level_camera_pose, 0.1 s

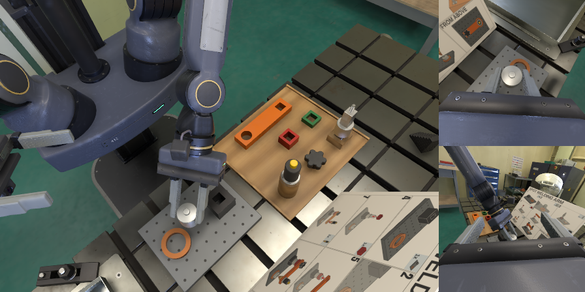R -264 340 190, 99 7 14, 16 -27 -95, 110. L -110 523 179, -19 71 -68, -96 0 27, 38. Camera 625, -8 85 52, 100 10 0
R434585298599507514516473405110 L472631295481571432404500527038

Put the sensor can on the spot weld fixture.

R434585298599507515516473405110 L466635288478570432405500530000
